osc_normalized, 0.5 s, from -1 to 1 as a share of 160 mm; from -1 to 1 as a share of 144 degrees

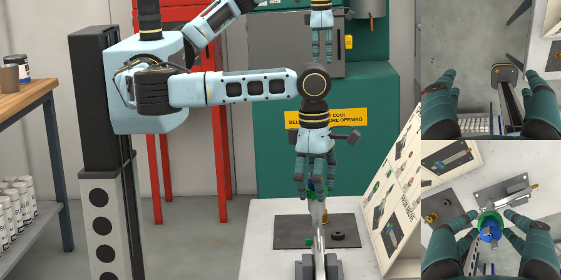R 494 -472 195, 0 0 -100, -27 -96 0, 42, tips 18 -29 131, 19 29 131, -19 29 131, -19 -29 131. L 496 223 344, 0 0 -100, 0 -100 0, 112, tips 19 66 131, 19 -66 131, -19 -66 131, -19 66 131. Base. Camera 552 -1808 693, -19 94 -28, 98 17 -7

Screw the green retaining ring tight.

[-0.005, 0.000, 0.002, -0.001, 0.001, 0.226, 0.48, 0.000, 0.040, 0.000, 0.000, -0.032, 0.000, 0.000, -0.031, 0.000, 0.000, 0.031, 0.000, 0.000, 0.000, 0.000, 0.000, 0.000, 0.000, -1.00, 0.000, 0.000, 0.000, 0.000, 0.000, 0.000, 0.000, 0.000, 0.000, 0.000, 0.000, 0.000, 0.000, 0.000, 0.000]
